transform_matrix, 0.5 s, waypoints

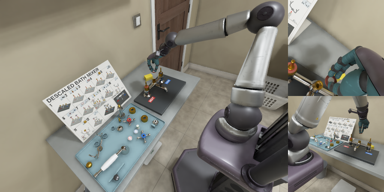R 584 -106 1005, 0 0 -100, 100 7 0, 10, tips 14 33 125, 24 55 126, 6 61 126, -11 42 57, -22 41 52. Base. Camera 121 470 1504, 50 -50 -71, -76 -65 -9
matrix: -0.071 0.997 0.000 0.584 0.997 0.071 0.003 -0.106 0.003 0.000 -1.000 1.005; gripper: 0.010; thumb: 0.014 0.033 0.125; index: 0.024 0.055 0.126; middle: 0.006 0.061 0.126; ring: -0.011 0.042 0.057; little: -0.022 0.041 0.052
base: 0.000 0.000 0.000

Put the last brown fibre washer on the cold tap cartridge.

matrix: -0.070 0.998 0.001 0.595 0.998 0.070 0.000 -0.200 0.000 0.001 -1.000 0.991; gripper: 0.000; thumb: 0.016 0.044 0.122; index: 0.023 0.052 0.124; middle: 0.006 0.055 0.124; little: -0.021 0.041 0.052
